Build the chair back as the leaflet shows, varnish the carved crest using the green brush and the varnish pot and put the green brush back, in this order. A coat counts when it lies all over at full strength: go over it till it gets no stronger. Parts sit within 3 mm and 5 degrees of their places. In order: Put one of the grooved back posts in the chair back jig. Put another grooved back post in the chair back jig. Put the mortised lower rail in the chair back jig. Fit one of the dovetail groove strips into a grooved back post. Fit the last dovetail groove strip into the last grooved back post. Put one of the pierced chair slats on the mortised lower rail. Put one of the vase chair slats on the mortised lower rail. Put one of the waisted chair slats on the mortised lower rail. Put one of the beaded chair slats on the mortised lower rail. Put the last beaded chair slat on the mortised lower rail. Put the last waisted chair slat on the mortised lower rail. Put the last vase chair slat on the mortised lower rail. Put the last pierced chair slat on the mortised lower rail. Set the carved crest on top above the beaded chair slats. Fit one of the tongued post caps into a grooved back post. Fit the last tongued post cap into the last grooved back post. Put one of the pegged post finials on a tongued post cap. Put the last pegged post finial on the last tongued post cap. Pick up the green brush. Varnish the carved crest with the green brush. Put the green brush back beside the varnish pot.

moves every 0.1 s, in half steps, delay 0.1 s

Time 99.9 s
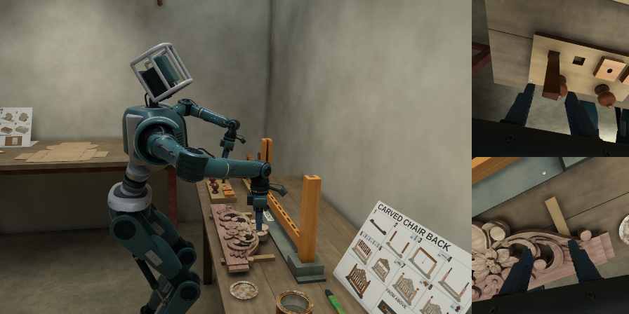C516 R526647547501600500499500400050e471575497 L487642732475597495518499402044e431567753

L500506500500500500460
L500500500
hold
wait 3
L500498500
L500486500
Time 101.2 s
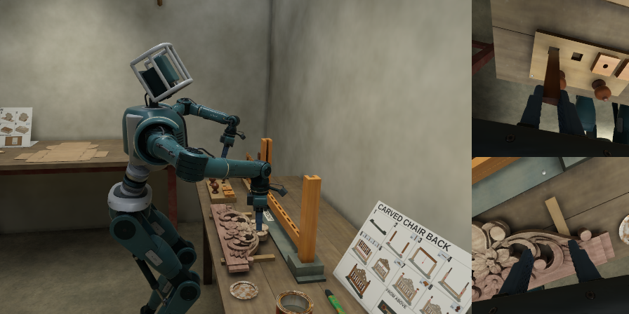C516 R526647547501600500499500400050e471575497 L487633732475597494520499402021e429566753

L527404459500450500500e513466490
L529414454498440501500
L532422449498436501500
L533426448500436500500
L538426444500434500500
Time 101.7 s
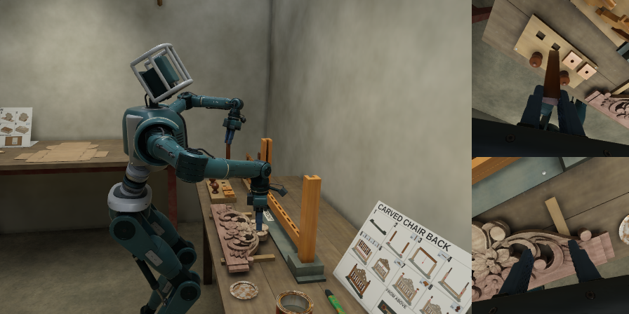C516 R526647547501600500499500400050e471576497 L494609721480597483562499421021e433558750

L540428444498436501500
L539430442500436500500e522458479
L539430442500436500500e522454474
L541428439500434500500e523454472
L543430440500434500500e524458469
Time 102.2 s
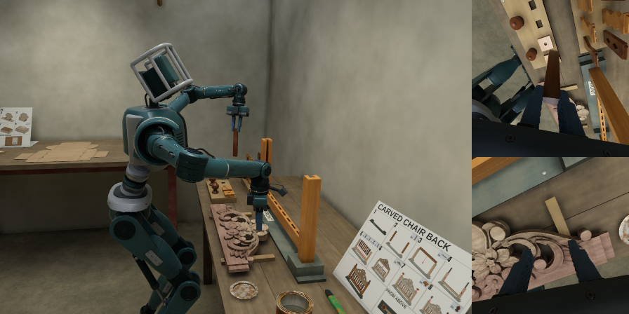C516 R526647547501600500499500400050e471576497 L505589705493596475595499470021e439547745

L541432441500436500500e522452463
L541434439500436500500
L539436442500436500500
L538440444499436498500
L537444447499436498500
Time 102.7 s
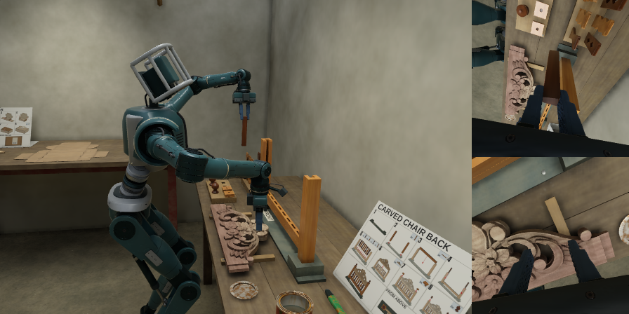C516 R526647547501600500499500400050e471576497 L516570689508596475595500531021e446534734

L536448449500436500500e515450445
L537452451500436500500e515450438
L538458453500436500500e516458436
L538466455500436500500e519464433
L539474457500434500500e520468430
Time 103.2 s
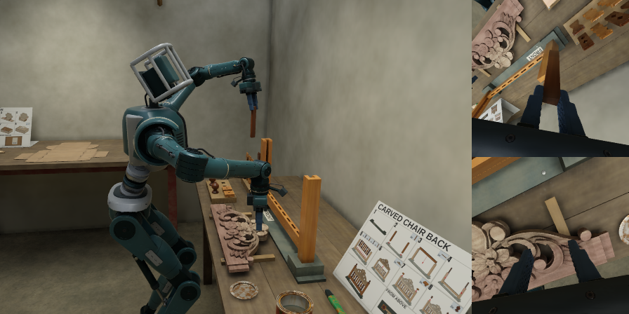C516 R526647547501600500499500400050e471576497 L527557675520596483561501579021e451522719

L538482459499436498500e520476430
L537490464499436498500e522482429
L539500468500436500500
L539506468500440500500
L531514475502456499500
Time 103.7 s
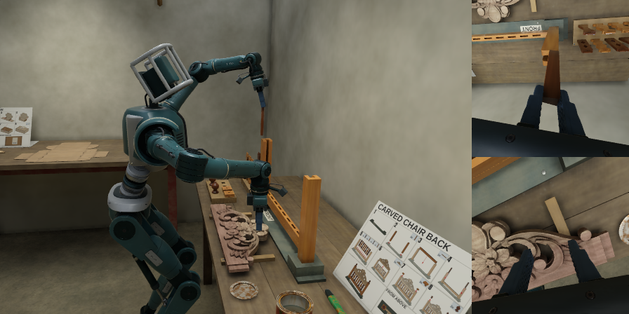C516 R526647547501600500499500400050e471576497 L537552665526597497505501600021e458516699

L520516486502474499500
L509510495500488500500
L502504499
hold
hold
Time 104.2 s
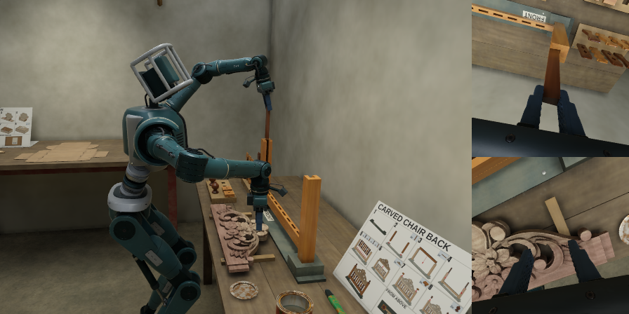C516 R526647547501600500499500400050e471576497 L542555661525597504481501598021e462517691

L503506501
L503512501
L503516501
L500516500
L500514500e506508515
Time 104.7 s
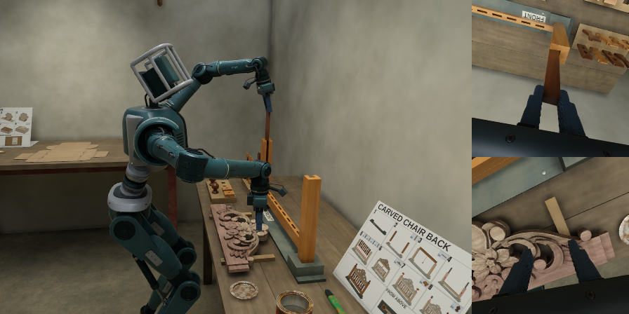C516 R526647547501600500499500400050e471576497 L542557661525597504482501598021e462518692

L500510500e506510515
L500506500
hold
hold
L500500500
